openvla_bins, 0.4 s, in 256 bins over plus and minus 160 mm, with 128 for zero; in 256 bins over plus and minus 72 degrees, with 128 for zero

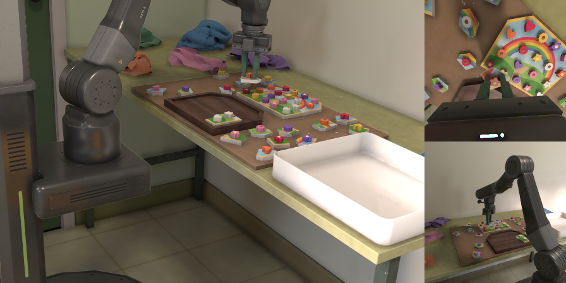R 115 -208 1923, -4 92 39, 94 16 -29, 22. Base. Camera 632, 4 -92 -38

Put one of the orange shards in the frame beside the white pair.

120 159 51 129 103 117 28 128 128 128
